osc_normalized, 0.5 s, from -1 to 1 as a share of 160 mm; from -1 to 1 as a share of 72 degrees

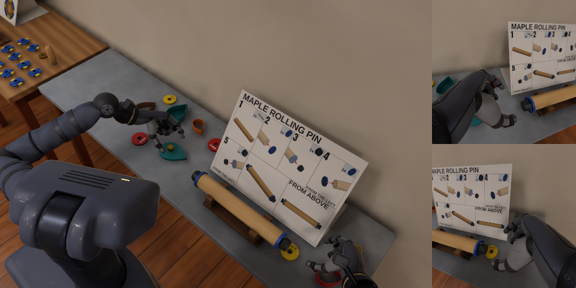R 460 -212 960, -2 67 -74, 100 1 -1, 41, tips 15 8 124, 15 85 125, 6 44 74, -10 40 66, -21 39 60. L 455 311 962, 1 -67 -75, -100 -1 0, 41, tips 15 -8 124, 15 -85 126, 6 -43 75, -10 -40 66, -21 -39 60. Base. Camera 19 -274 1795, 48 44 -76, 68 -73 0

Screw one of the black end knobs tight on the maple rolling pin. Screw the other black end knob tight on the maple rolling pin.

[-0.002, -0.004, 0.004, 0.000, -0.008, -0.002, 0.15, 0.000, 0.000, 0.000, 0.000, 0.000, 0.000, 0.000, 0.000, 0.000, 0.000, 0.000, 0.000, 0.000, 0.000, 0.000, 0.000, 0.000, 0.005, 0.000, 0.000, 0.000, 0.15, 0.000, 0.000, 0.000, 0.000, 0.000, 0.000, 0.000, 0.000, 0.000, 0.000, 0.000, 0.000, 0.000, 0.000, 0.000, 0.000, 0.000, 0.000]
